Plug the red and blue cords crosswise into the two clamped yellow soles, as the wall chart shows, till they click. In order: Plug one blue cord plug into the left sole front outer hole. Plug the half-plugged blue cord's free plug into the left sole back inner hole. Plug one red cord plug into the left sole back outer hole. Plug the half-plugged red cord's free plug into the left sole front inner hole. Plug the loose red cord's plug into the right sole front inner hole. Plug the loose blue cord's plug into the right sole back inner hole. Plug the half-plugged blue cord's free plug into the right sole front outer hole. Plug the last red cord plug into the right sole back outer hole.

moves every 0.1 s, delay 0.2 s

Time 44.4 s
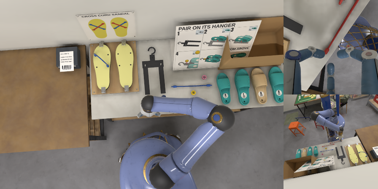C580 R505837288500600500506500400032t500476633i521512632m479512633e569727267

R500516500
R500510500
R500504500
hold
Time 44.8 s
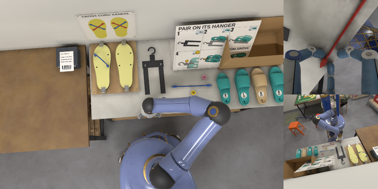C580 R506848287500600500506500400032t500476633i521512632m479512633e569736272

hold
R500502500t500505500i496498500m504498500
R500503500
R500503500i496497500m504498500
Rt500503500i496498500m504498500
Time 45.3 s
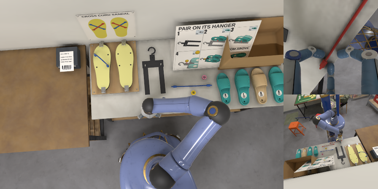C580 R506849287500600500506500400030t500477633i520512632m480512632e568736273

Ri496498501m504498501
Rt500502501i497498501m503498501
Rt500503501i497498501m503498501
Rt500503501i496498501m504498501
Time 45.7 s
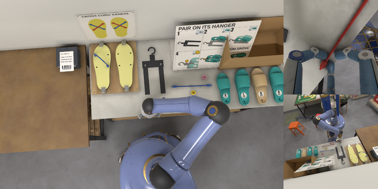C580 R506849287500600500506500400019t500483632i515509632m485509632e568737273

Rt500504500i496498500m504498500
Rt500504500i496498500m504498500
Rt500504500
R500501499t500500499i498498499m501499499
